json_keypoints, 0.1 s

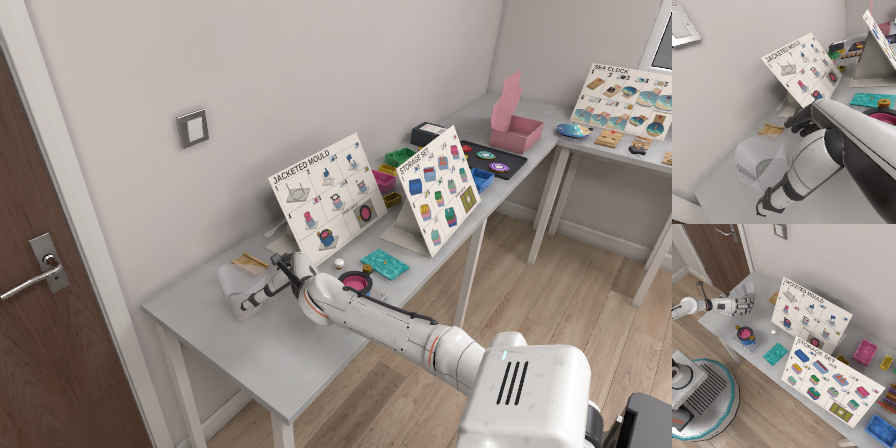R 630 -111 119, 77 22 -60, 28 -96 0, 136, tips 21 -15 175, 30 148 177, 6 149 178, -18 150 173, -40 147 146. Base. Camera -30 474 879, 50 -66 -56, -80 -61 1
{"arm": {"points": [538.2, -137.5, 191.4, 608.6, -36.0, 119.1, 652.1, -186.1, 119.5], "thumb": [21.3, -15.5, 174.9], "index": [29.6, 148.3, 176.9], "middle": [5.8, 149.4, 178.3], "ring": [-17.8, 150.0, 173.0], "little": [-39.8, 147.0, 145.9]}, "base": [0.0, 0.0, 0.000]}

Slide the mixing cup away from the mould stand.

{"arm": {"points": [540.4, -129.9, 188.4, 615.8, -30.0, 118.7, 654.8, -181.3, 119.2], "thumb": [21.4, -15.2, 175.3], "index": [29.6, 147.9, 177.0], "middle": [5.8, 149.5, 178.3], "ring": [-17.7, 150.1, 172.9], "little": [-39.5, 146.8, 146.1]}}
